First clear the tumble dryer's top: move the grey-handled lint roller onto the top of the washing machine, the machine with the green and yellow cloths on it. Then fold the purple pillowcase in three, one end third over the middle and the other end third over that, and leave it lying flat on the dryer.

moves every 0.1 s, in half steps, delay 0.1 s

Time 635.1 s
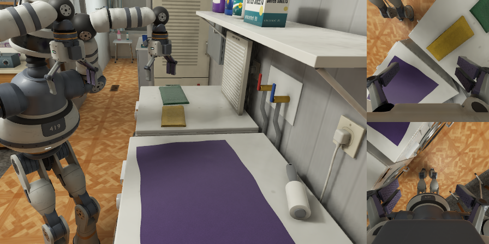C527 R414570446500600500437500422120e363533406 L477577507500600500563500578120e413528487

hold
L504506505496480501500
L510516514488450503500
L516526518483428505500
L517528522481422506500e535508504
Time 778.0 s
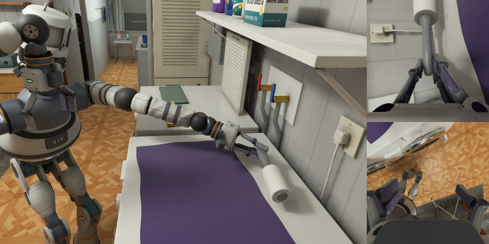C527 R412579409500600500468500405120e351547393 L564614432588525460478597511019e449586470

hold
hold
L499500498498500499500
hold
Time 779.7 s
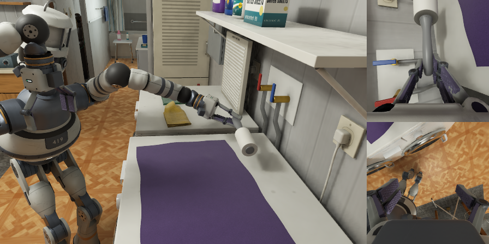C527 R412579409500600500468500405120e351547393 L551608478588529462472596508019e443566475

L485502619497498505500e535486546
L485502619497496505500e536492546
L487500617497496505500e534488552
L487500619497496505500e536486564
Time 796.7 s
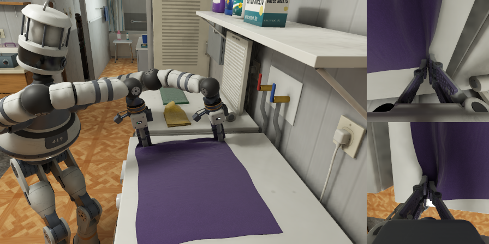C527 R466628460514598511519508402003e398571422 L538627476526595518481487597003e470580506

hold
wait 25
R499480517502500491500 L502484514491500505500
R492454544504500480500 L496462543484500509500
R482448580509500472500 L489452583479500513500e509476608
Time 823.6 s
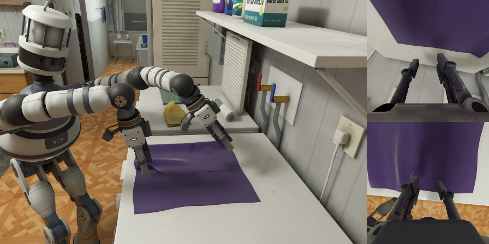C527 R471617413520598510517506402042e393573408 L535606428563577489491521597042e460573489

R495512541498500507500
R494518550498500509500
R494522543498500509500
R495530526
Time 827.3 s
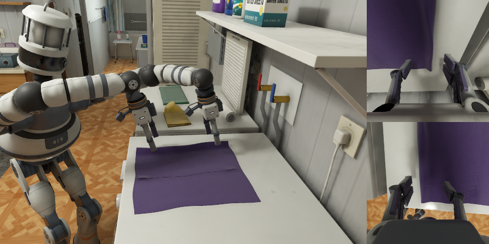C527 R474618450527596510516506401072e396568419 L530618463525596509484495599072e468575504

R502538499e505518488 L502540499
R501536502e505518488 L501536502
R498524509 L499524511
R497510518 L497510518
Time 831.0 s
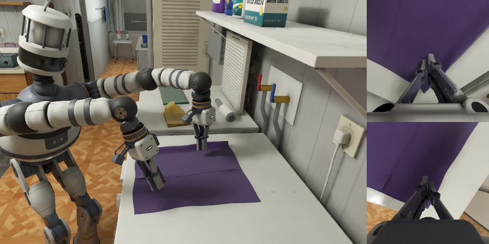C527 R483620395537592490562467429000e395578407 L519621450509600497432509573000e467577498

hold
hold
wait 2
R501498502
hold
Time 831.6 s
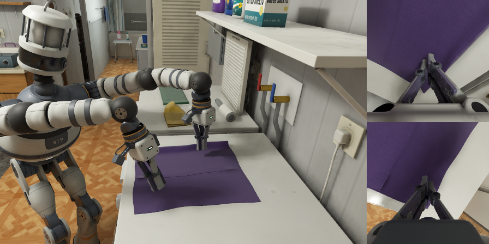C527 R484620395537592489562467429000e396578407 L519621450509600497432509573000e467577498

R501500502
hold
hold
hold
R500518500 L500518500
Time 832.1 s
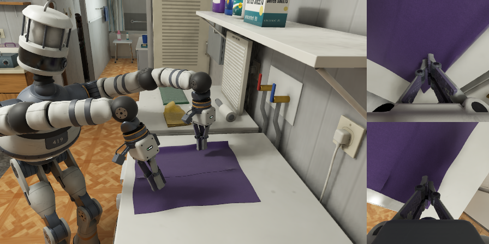C527 R484620395537592489562467429000e396578408 L519621450509600497432509573000e467577498

R499534498 L498534501
R499538498 L501536502
R499526498 L500526500e510514512
R498514501 L500514500
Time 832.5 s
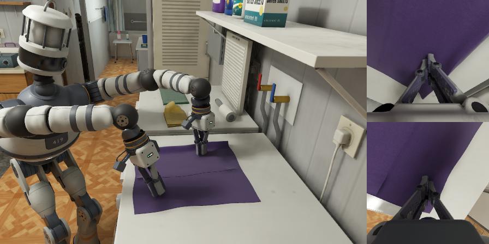C527 R484626395537592489562467429000e395579405 L519627450509600497432508573000e468578501

hold
R500504500
R502504499500500500500
hold
R499504504502504501500 L508504500499506496500
R495504512507514502500 L524502497495514491500
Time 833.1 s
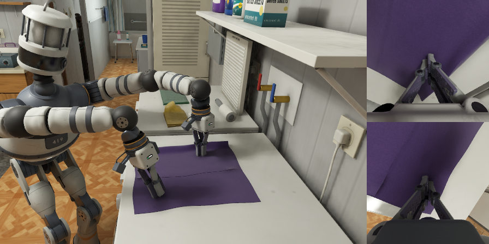C527 R483627395538592489562466429000e395579405 L519628450509600496432509573000e469579501

R489504526514526504500 L541502492491528484500
R485504540519538509500e506500513 L558500485487542477500
R482504551522546510500e511500517 L564498477489548470500
R484506557522550510500 L562496471496550464500
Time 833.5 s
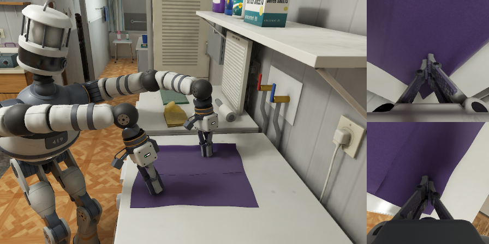C527 R481627400533594490550474417000e395578406 L526627448517598488447519583000e469580503

R483506561519550509500 L554496463503550462500
R486506565517552509500 L549496460508548458500
R490506565519552507500 L539496457507546460500
R491508569522550504500 L533498455502548466500
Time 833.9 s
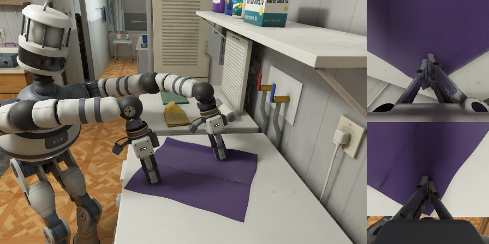C527 R478627411525597493519488403000e397577410 L536626442535592480484527595000e469581501

R493506569526548503500 L526500453500550473500
R498506570528550502500 L521500450500550473500
R502506568525550501500 L512500449504548472500
R502506568523550501500e503504510 L501502448510546470500
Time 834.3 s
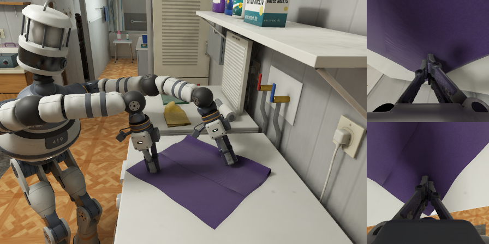C527 R477627424522598500484504401000e398576414 L541626433544584468522525594000e469583499

R503506560521546500500e504504507 L493502450513540473500
R504506549519536501500e505502509 L492504459510530478500
R503506532513522500500 L494504473506518486500
R503504516506510500500
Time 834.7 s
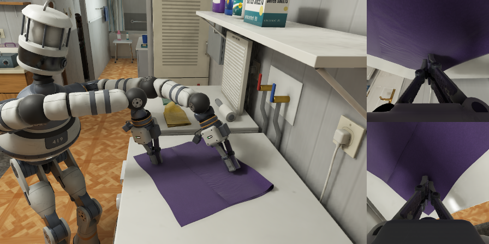C527 R477628436523597507455517412000e399576416 L541625424549578461550511586000e468585496

L500504494501504498500
hold
hold
hold
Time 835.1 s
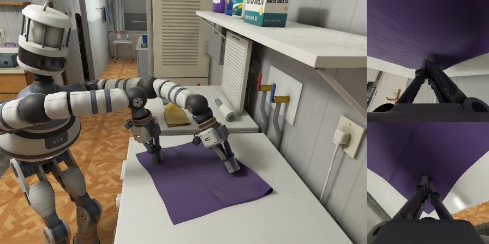C527 R477628438523597509451519415000e399575417 L540625422549577461554508584000e468585496

R502476499 L501476502
R504448493498494499500 L498448507499494504500
R511432461485474490500 L488434529496474520500
R521440429472450483500 L476444551494454537500
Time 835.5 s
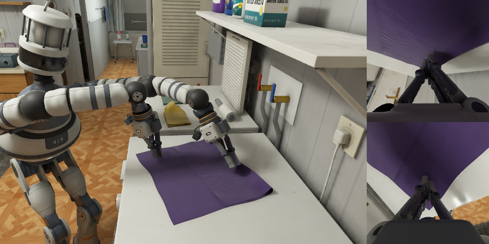C527 R478621437524597508455518413000e399574419 L540619423549578462551510586000e467582495

R531452407465438481500 L469460565493442546500
R534464402461434480500 L466474568495436545500
R534478402457434481500 L465488573499432544500
R533492400454434485500 L465500573500430542500
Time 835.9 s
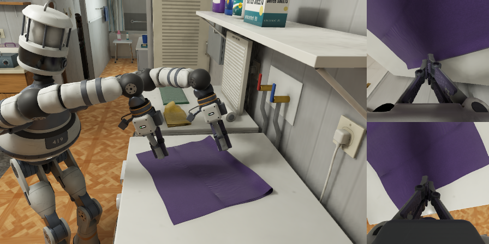C527 R484612419535594497497498400000e398572418 L534611436537590475508524597000e465576495

R534512402452436487500 L467518572503430539500e507502517
R534526402450438488500 L466534575506428536500e518506526
R534540402449440488500 L463548573510426535500e517512530
R532544409451444490500 L466550568511430530500e517512530
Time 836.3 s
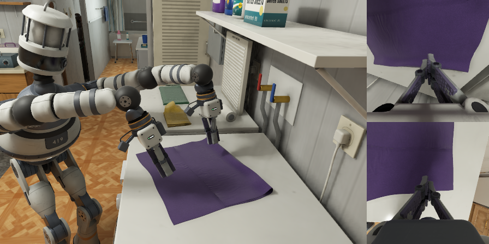C527 R490615399547587486538465414000e397575412 L527615450521597490456518588000e466575499

R520532442467464495500 L478536546508454521500
R508514477
L497504505
R500502500499500498500
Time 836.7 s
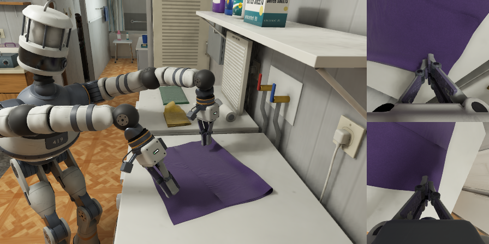C527 R493620389553582480553450432000e396579407 L524621457511599499432508573000e468577503

hold
hold
hold
R502518499 L498518501
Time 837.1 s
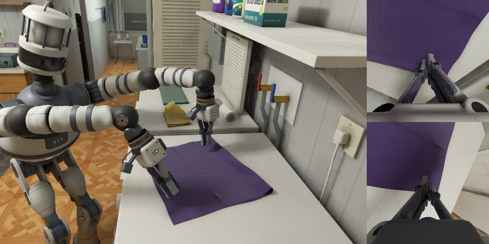C527 R493620389554582480553449432000e395579406 L524621458511599499433508573000e468577503

R502534499 L498536501
R502538499 L501538502
R500528500 L501528502
R498514501 L500514500
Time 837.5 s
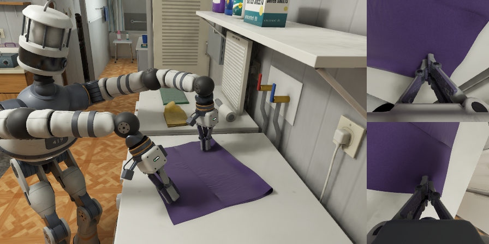C527 R494626389554582480553449432000e395581405 L524627458511599499433508573000e470579505

hold
hold
hold
hold
R489502505506510507500e506504505 L512502499498510494500
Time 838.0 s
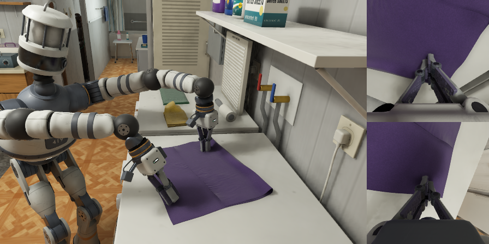C527 R493626389554582480553449432000e395581404 L523628458511599499432508573000e470579506

R477502515514520511500e501500504 L527500494499522488500
R465502529522532517500 L545500489496536480500
R456504540527542519500 L556498484496546474500
R455504551529546521500 L558496479495550470500
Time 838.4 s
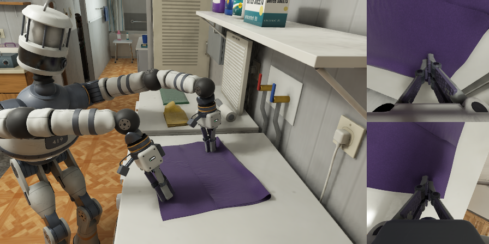C527 R488626393544588481544460420000e395581405 L529627456519598494448515584000e470579506

R456506557530548518500 L559496472493550469500
R462506561532548518500 L556496465492552467500
R466508567532550516500 L551496460494550466500
R473508571527550513500 L545496455498548465500
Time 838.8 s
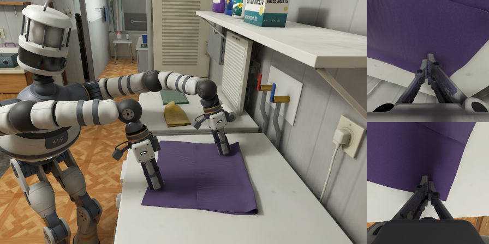C527 R480627404529595488518483403000e396577409 L540627450535592481485526595000e471581507

R478508573520550511500 L540496453502546464500
R485508577517550508500 L537496447503546462500e503520495
R490508580518550505500 L532496445505546461500
R499508580525550501500 L525498445505544461500
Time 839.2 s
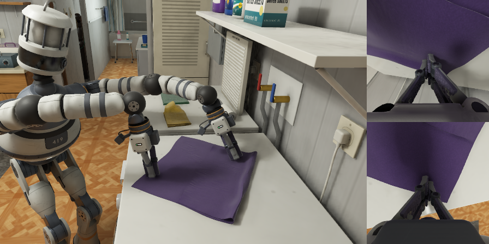C527 R476627419520598493483496401000e398575414 L548626441548582469522523595000e471584505

R503508574529548498500e504506507 L519498444504542463500
R506506563527540498500 L513500452502534470500
R508506548520528498500 L510500464499526477500
R506506527512516499500 L506502479500514485500
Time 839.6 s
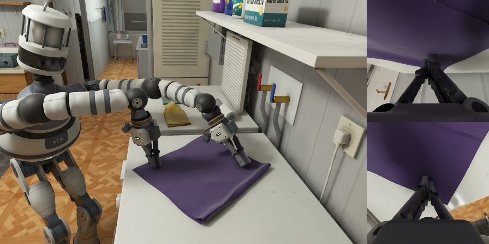C527 R476628432520598504455512412000e399576417 L551625431555572458550512586000e471587503

hold
hold
hold
R501474502500496500540 L501472502499500502540
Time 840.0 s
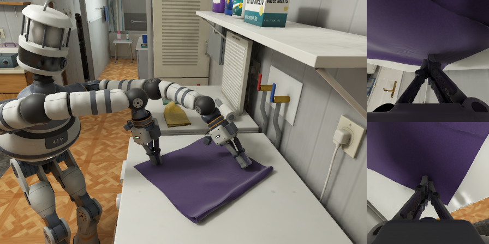C527 R477628434521598506451516414000e399576417 L552625429557569455554510584000e472588503

R498450501499486502540 L497446509500496506540
R488448495493462504540 L478434540497478526540
R477474492488434508540 L461450572495460547540
R473488487484420509540 L453462593497446559540
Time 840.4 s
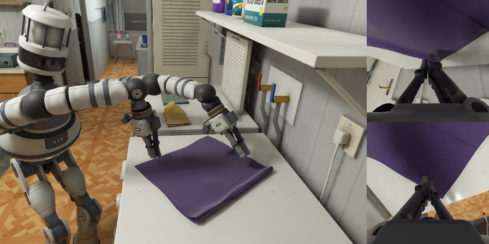C527 R475620433518598506467512407001e399574420 L549616434552575459544517588007e471584503

R473494487486418510540 L451474596499442561533
R471494488488416510517 L449484596503440558500
R472494490491416511500 L447496597508436554500
R471496488491416511500 L448512599511434551500
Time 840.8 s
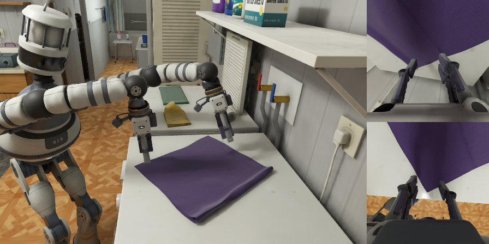C527 R470618431508600505524503403049e399574421 L539611453532591475497527596051e469576507

R474498489493420511500e505510503 L448524599515432550500e506504515
R483498492496448507500 L448534599520432546500e508514519
L450538592521436542500
L466526562516456526500
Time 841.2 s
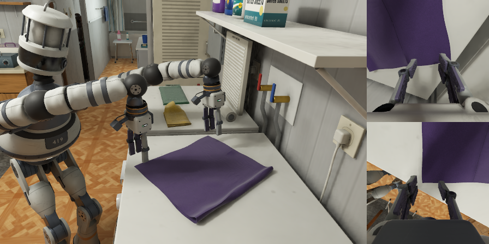C527 R466618429500600503563502423049e400575421 L529616472508599494448509585051e470575511

R500502500 L485512527
hold
L498502501
L499500502501500502500
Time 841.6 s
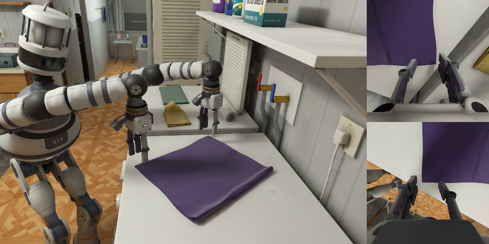C527 R466618429500600503563502423049e400575421 L526618478501600500437501577051e471576514

hold
hold
L499502498
hold
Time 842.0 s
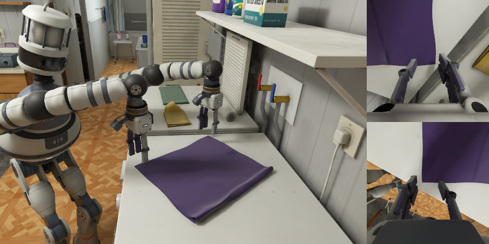C527 R466618429500600503563502423049e400575421 L526618478500600500436500577051e471576514

hold
R499500498 L500502500
hold
hold
hold
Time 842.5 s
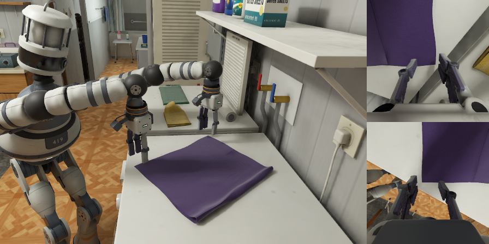C527 R466618429500600503563502423049e400575421 L526618478500600500437500577051e471577514

R504530507500498500500 L495528504
R507558510 L489556505
R505560509 L492558507
R501540504 L495540504
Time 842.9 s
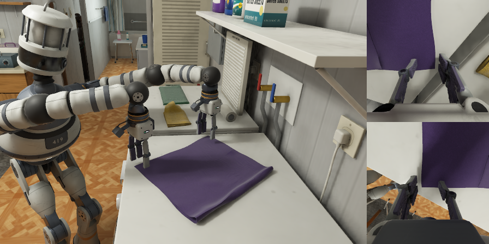C527 R466625430500600503564502423049e400577420 L525625479500600500437500577051e472578519

R500520500 L498520501
R500512500501500502500
hold
hold
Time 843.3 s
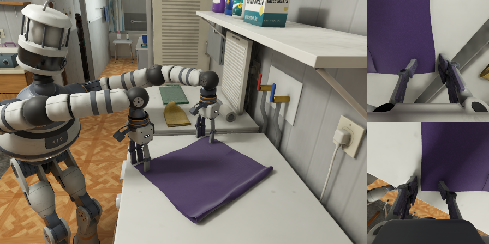C527 R467628430501600502564501423049e400578418 L525628479501600499436501577051e473579522

hold
R499510502503500503460 L500510500503500503460
R499510502503500503460 L500510500503500503460
R499510502503500503460 L500510500502500501460
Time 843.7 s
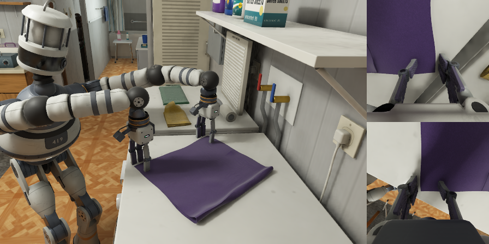C527 R467628430501600502564501423049e400578418 L525628479501600499436501577051e473579522

hold
R499512502503498503490 L501510502503500503460
R501510502503498503494 L501510504
R501510502502500501495
